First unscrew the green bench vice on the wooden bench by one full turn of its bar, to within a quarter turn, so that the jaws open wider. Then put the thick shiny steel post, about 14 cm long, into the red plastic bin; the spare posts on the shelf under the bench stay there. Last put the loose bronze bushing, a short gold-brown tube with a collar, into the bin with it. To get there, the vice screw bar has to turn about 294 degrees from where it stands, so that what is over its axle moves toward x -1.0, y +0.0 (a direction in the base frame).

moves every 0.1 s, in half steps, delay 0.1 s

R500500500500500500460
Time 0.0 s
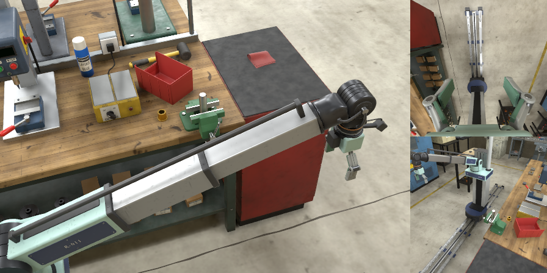C545 R577726444500600500531500405096e554678439

R498504503502500501460
R493510510503500502460
R484524523508500503460
R473538540514500505460
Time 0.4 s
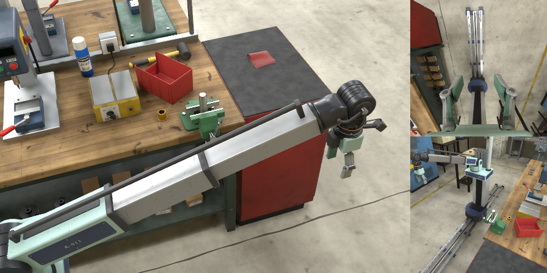C545 R576727445499600501531501405051e554678439

R458556559520500506460
R447572575526500508464
R438584588530500508500
R433592595534500511500
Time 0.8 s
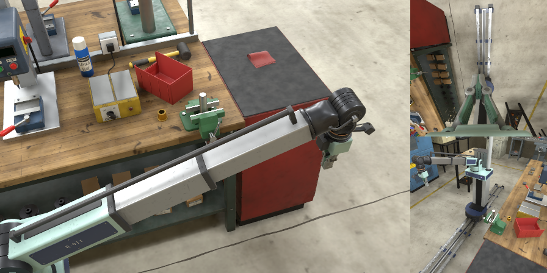C545 R570736454496599511531512406000e550685441

R431594596534500511500
R430594597535500512500
R431594598535500512500
R431592598535500512500
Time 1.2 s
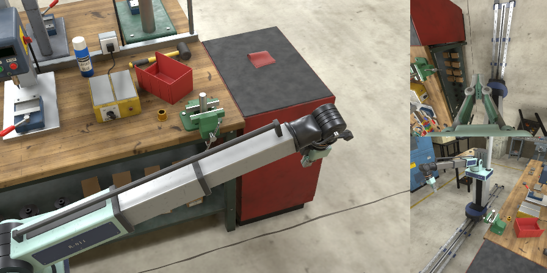C545 R561748467492596526530528409000e543700445

R432592597535502512500
R430594597535500512500
R430594597534500511500
R431594598534500511500
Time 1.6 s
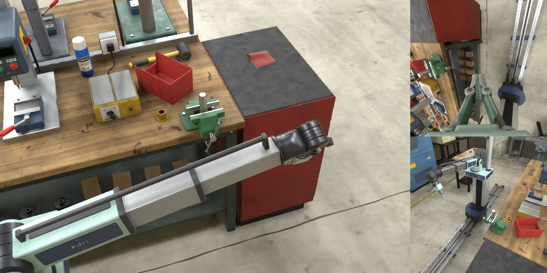C545 R549765484485588546527548417000e535716449

R432592597534500511500
R431592598535500512500
R431592598535500512500
R431594596535502512500
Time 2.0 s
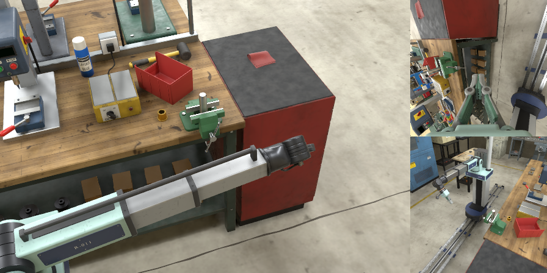C545 R539779499480577560524564427000e528734455

R431594596534502511500
R431592596534502511500
R432592597534500511500
R432592597535500512500
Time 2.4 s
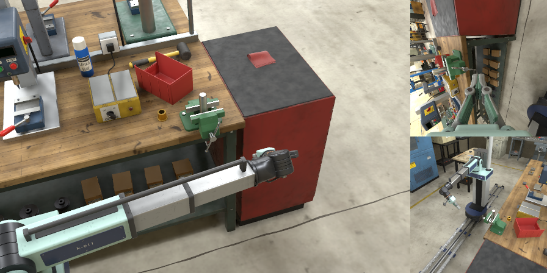C545 R528793514477564574519577439000e520754461

R433592595534500511500
R431592596534500511500
R432592594534500511500
R432592594534500511500
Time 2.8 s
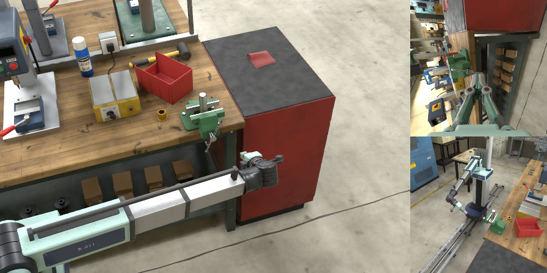C545 R518808529473548584515588454000e512774469

R437586586531502511500
R445576578528502509500
R457560560522502507500
R468544544516500506500
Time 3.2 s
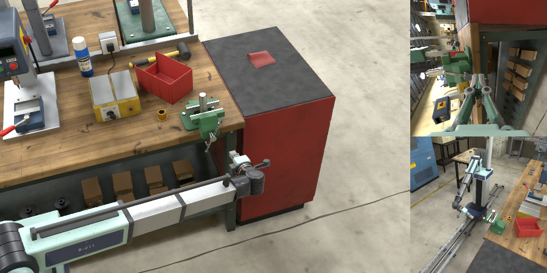C545 R508821543471532590509595470000e505794478

R480528525509500504500
hold
hold
hold
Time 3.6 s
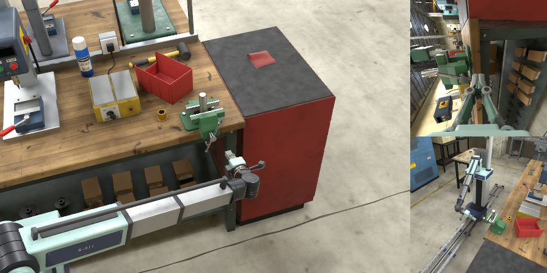C545 R505825547471526592508596475000e502802482

R499500502
hold
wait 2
R499494509
R498488521
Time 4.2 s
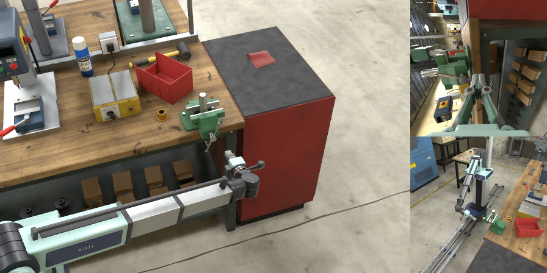C545 R505825547471526592508596475000e502802482

R493474543
R490462565
R484452581
R481448586
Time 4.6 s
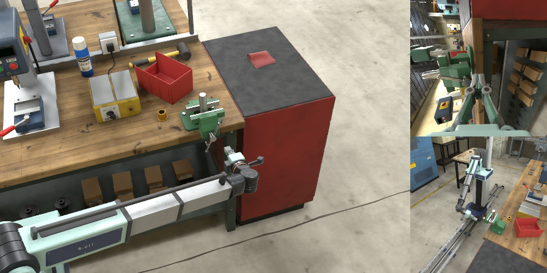C545 R504822552471526592508596475000e501800486

R477450576
R474450560
R464444531
R452440506
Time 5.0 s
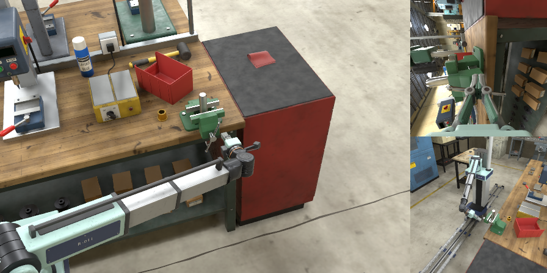C545 R501814564471527592508596475000e499793497

R436446488
R422458476
R408480469
R404508467
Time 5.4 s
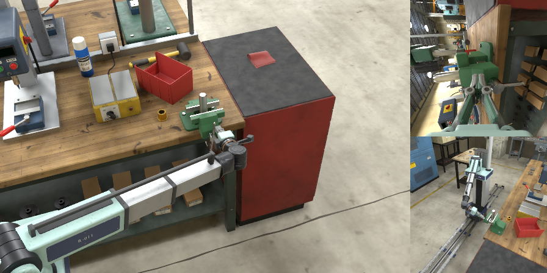C545 R494807565471527592508596474000e491786497

R410538468
R424562473
R453584480
R480596491500498500500
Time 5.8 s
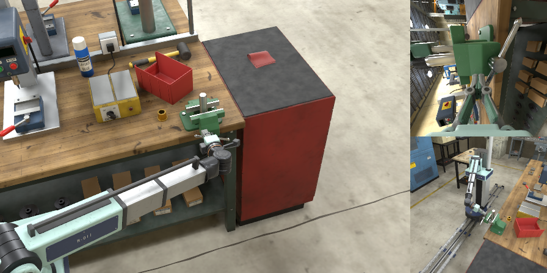C545 R481809561472526592508597475000e479788492

R510598500
R536596507
R564578516
R584554523
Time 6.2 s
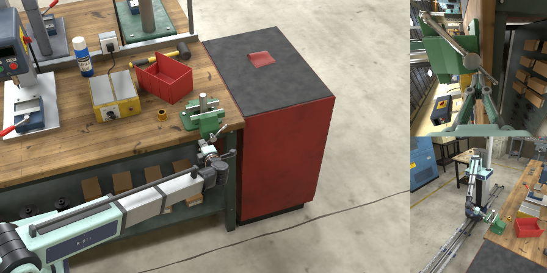C545 R479822560471525592508597476000e478800492

R593522527
R596496526
R591468526
R582448524
